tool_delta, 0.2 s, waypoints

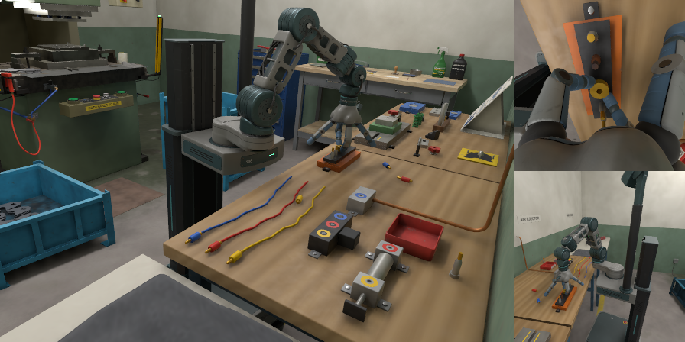R 339 430 1293, -1 100 0, 7 0 -100, 27, tips 0 -23 155, 121 0 141, 0 23 155, -121 0 141. Base. Camera 492, 2 39 92, 100 -5 0

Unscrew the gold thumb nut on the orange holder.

R500500499499501444484t500523486i493500505m500462473r507500505 B500500500
